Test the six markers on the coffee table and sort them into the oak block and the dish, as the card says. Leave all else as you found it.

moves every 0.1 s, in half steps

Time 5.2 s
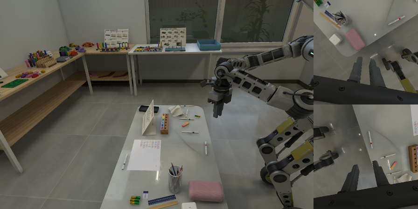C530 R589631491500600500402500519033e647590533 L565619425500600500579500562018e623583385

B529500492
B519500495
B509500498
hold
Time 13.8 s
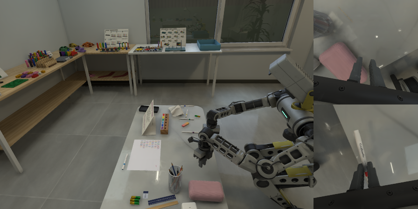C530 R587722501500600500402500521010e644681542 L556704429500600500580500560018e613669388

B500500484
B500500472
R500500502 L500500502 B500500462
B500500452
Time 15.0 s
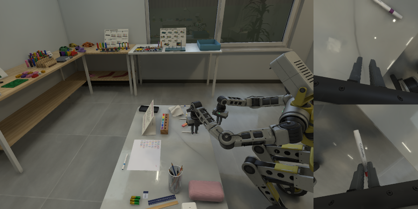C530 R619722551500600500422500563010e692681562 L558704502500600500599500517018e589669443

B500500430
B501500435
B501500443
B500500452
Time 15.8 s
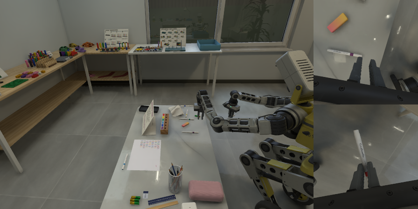C530 R651722574500600500446500584010e721681562 L579704546500600500599500485018e589669477

B508500497
B521500495
B535499490
B546499486
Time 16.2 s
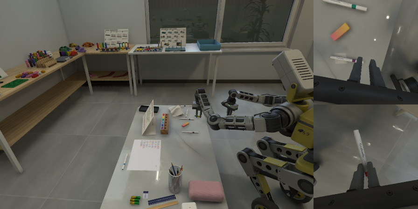C530 R649722582500600500448500585010e719681569 L576704555500600500599500483018e585669486

B555499483
B560499482
B561499482
B558499482
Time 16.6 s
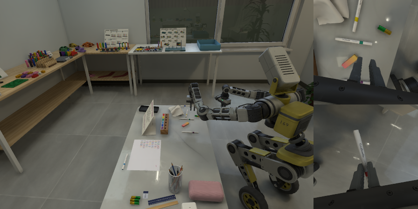C530 R644722604500600500452500588010e712681590 L569704580500600500598500479018e574669514

B553499484
B545500487
B534500490
B521500493
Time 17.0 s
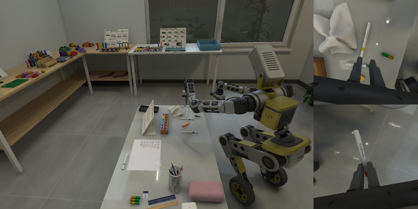C530 R639722627500600500456500590010e707681607 L564705607500600500597500474018e566669537

hold
hold
L500500500500500500503 B500500500
L500514502
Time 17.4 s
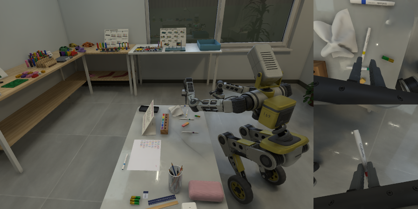C530 R639722629500600500457500590010e707681608 L563704609500600500596500474019e565669540

L500528504
L503550508
L503570512
L501580512
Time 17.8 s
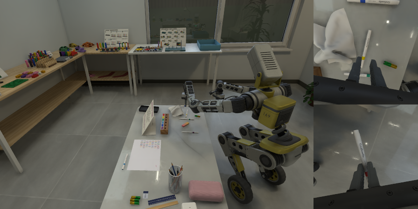C530 R639722629500600500457500590010e707681609 L564713611500600500596500473021e567673541

L501578512
L501568510
L503552506
L500532502
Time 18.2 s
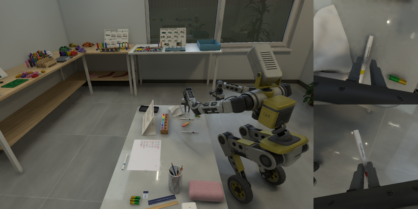C530 R639722629500600500457500590010e707681609 L564730613500600500596500473021e571678542

L500518502
hold
L500502500502500500479
hold
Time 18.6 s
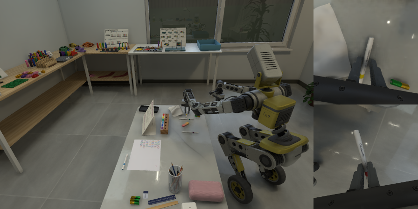C530 R639722629500600500457500590010e707681609 L564732613500600500596500473013e571679542

L500500500500500500500
hold
L500498500
L500486500
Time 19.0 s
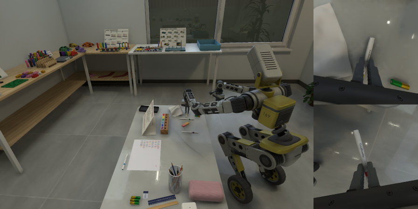C530 R639722629500600500457500590010e707681609 L564732613500600500596500473010e571678542

L500468500
L500446496
L497434490
L493444477498504500500
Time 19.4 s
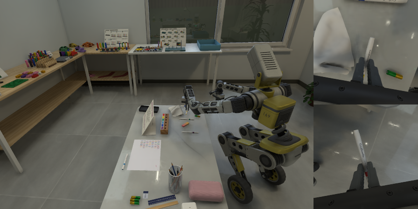C530 R639722629500600500457500590010e707681609 L564722613500600501596500473010e569675541

L489464463498508500500
L483484448500510500500
L478496434500510500500
L471500425500510498500
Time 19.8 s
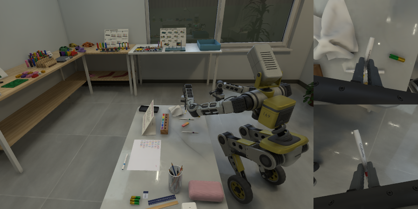C530 R639722629500600500457500590010e707681609 L560717602499600500594501467010e562676531

L466500420500510498500e464496420
L461502410498510500500e465488410
L454504405498510500500
L447504400500510498500
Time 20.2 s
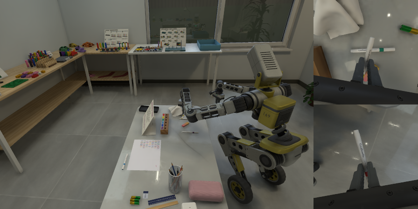C530 R639722629500600500457500590010e707681609 L552717582499600500592501460010e555674511

L445504394500510498500
L439506385500508500500
L432506377500508500500
L425508368500510500500
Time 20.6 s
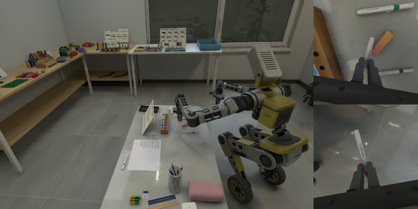C530 R639722629500600500457500590010e707681609 L538718557500600501588500453010e552664486

L418508361498510500500
L414508355498510500500
L416508359500510500500
L434506389500508500500e520438465
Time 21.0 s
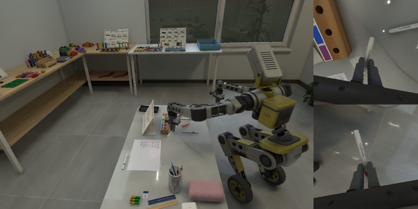C530 R639722629500600500457500590010e707681609 L520720527500600500585500447010e555641469

L455504427e512472482
L477502464
hold
hold
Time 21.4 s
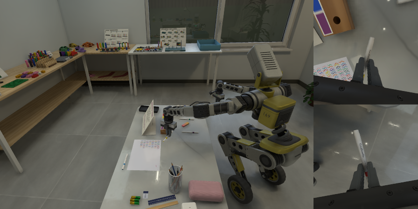C530 R639722629500600500457500590010e707681609 L514721517500600500584500445010e557637466

hold
hold
L500510500
L500520500
L500532500500502500500
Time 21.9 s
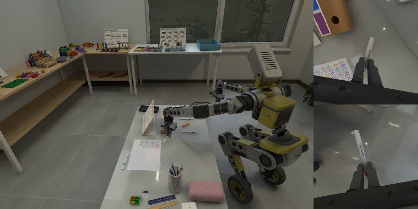C530 R639722629500600500457500590010e707681609 L514723517500600500584500445010e557638467

L500540500
L500540500
L500532502
L500520500500500502500
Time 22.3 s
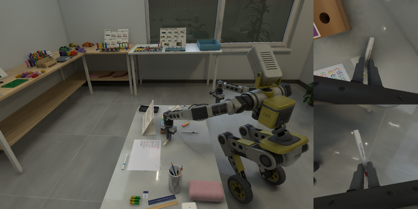C530 R639722629500600500457500590010e707681609 L514731517500600500583500444010e555642468

L500510500500500502512
hold
hold
hold
L500498500
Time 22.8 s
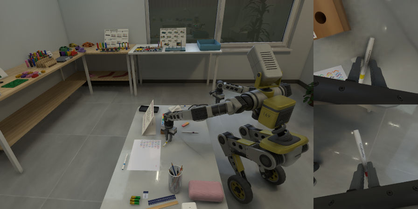C530 R639722629500600500457500590010e707681609 L514732517500600500583500444022e555642468

L500488500
L500474502500498500511
L505456509500492500500
L515448522500482500500
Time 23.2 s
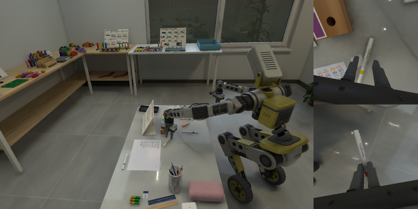C530 R639722629500600500457500590010e707681609 L515727518500600500585500447033e556640467

L532458546500462500500
L549478571500442498500
L561490587500426498500
L566494597500416500500
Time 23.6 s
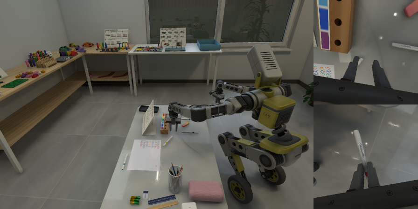C530 R639722629500600500457500590010e707681609 L525720532500600500599500484033e555644470

L569498600500414500500
L569498602502414500500
L567496601502416500500
L567496599500416500500
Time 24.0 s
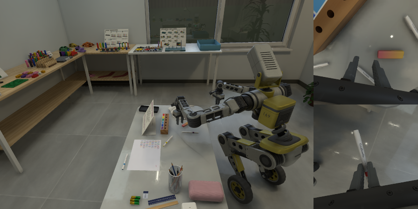C530 R639722629500600500457500590010e707681609 L541719556500600500585500553033e552662482

L567498599500416500500e503564592
L569498598500416500500
L568496596500416500500
L564498591502420500500
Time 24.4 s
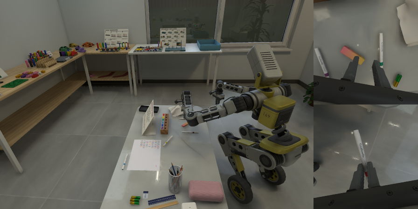C530 R639722629500600500457500590010e707681609 L556719578500600500538500593033e554675504

L547498569502440500500
L530498545502462500500
L515500520500482500500
hold
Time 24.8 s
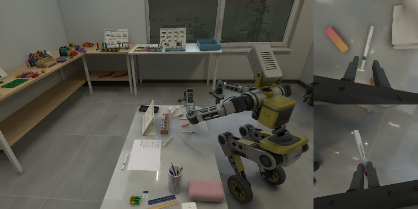C530 R639722629500600500457500590010e707681609 L562718586499600500513500599033e558679516

L500500500
hold
L500502500
L500510500
L500522500
L502538500
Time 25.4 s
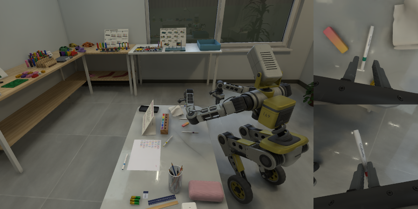C530 R639722629500600500457500590010e707681609 L562721586500600500514500599033e558680515

L502550500
L500548500502500500500
L500538500
L498522500
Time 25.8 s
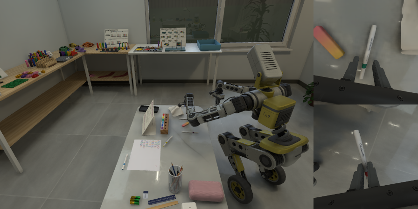C530 R639722629500600500457500590010e707681609 L562730586500600500514500599033e560683514

L500512500
L500506500
L500504500500500500467
hold
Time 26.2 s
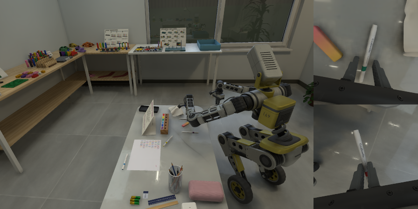C530 R639722629500600500457500590010e707681609 L562732586500600501514499599032e560684514

hold
hold
L500498500
L500486500
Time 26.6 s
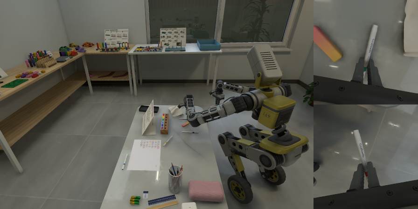C530 R639722629500600500457500590010e707681609 L562732586500600500514500599010e560684514

L498472496500498500500
L489462479500492500500
L479460458500486498500
L465472432500478498500
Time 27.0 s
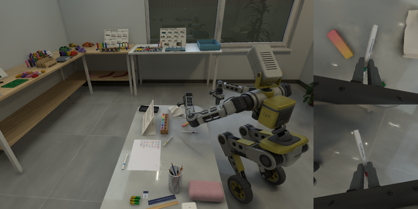C530 R639722629500600500457500590010e707681609 L558724580500600501506499600010e558681510

L455486411498472500500e477464408
L452494401498468500500
L449498399500468500500
L449500397500466498500
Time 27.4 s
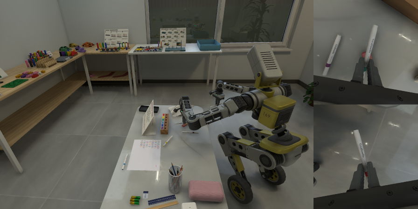C530 R639722629500600500457500590010e707681609 L549723561500600501485499599010e554671488

L447498396500466498500
L447496394500466500500
L449496393500466500500
L447496396500466500500e520360465
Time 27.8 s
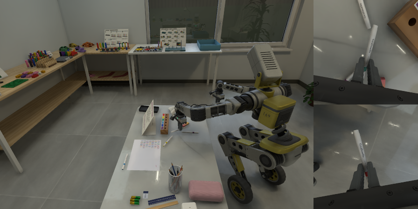C530 R639722629500600500457500590010e707681609 L538723538500600501460500592010e554644471

L445496396500466500500e525396477
L445496398500466500500
L449496397498466500500
L449498397498468500500
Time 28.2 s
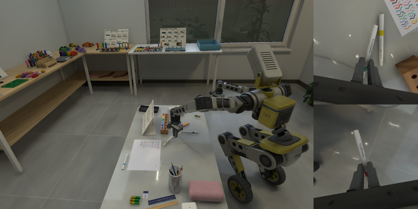C530 R639722629500600500457500590010e707681609 L525722512500600500435500576010e560626466

L447498398500468500500
L449498399500468500500
L452496405498468500500
L465498428498476500500
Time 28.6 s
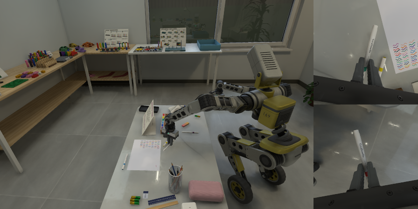C530 R639722629500600500457500590010e707681609 L515721493500600501421500561010e563622463

L478500452500486500500
L489500477500494500500
L497500494498498500500
L500500500
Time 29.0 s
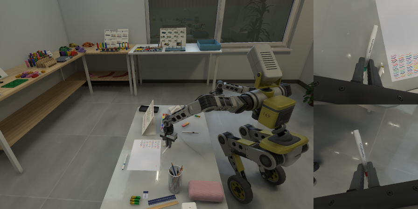C530 R639722629500600500457500590010e707681609 L512721487500600500417500555010e563622462

L500500500
L500502500
L500508500
L500518500
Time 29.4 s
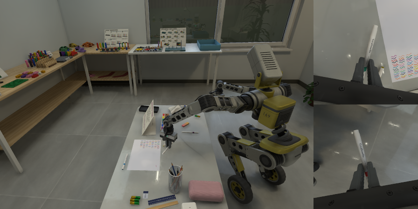C530 R639722629500600500457500590010e707681609 L512722487500600500417500555010e563623462

L500532500
L500542502
L500538502
L502530502
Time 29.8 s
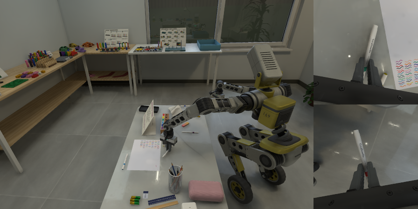C530 R639722629500600500457500590010e707681609 L512730487500600500417500555010e561627463

L500518500
L500510500500500500512
hold
L500502500
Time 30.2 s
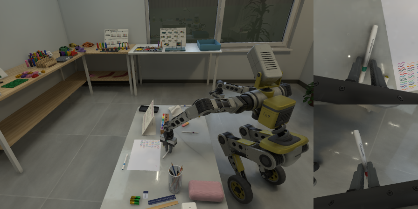C530 R639722629500600500457500590010e707681609 L512732487500600500417500555022e560629464

hold
L500498500
L500486500
L500472502500500500511
L507456507500504500500
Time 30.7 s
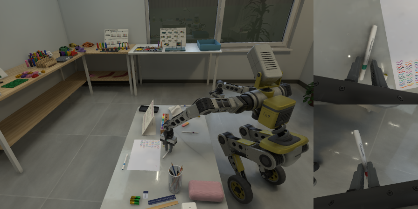C530 R639722629500600500457500590010e707681609 L512731487500600500417500555024e561627463

L519450520502512500500
L540458543500526500500
L562476565500540500500
L576488579500550500500
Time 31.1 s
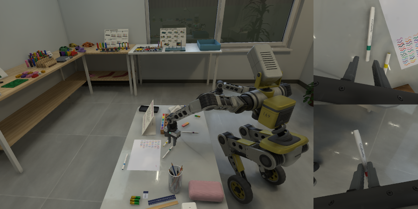C530 R639722629500600500457500590010e707681609 L519721494500600500426500567033e564620462

L583494586500554500500
L585496588500554500500
L585496588500554498500
L583496586500552498500
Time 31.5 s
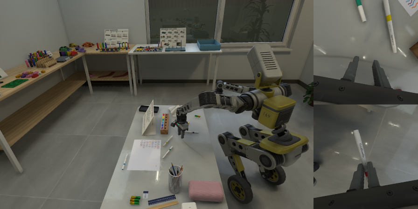C530 R639722629500600500457500590010e707681609 L537720513500600500458500591033e563619465

L583496584502552500500
L581498585502552500500
L576498579500548498500
L558498559500536500500
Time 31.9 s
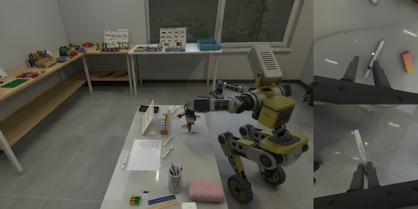C530 R639722629500600500457500590010e707681609 L557719533500600500501500600033e557632469

L535498538502524500500
L517498520
hold
L502500500500500500500
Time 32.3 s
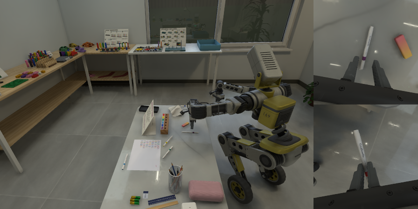C530 R639722629500600500457500590010e707681609 L561718539500600501511499599033e555640470

hold
L500502500
L500510500
L500522500
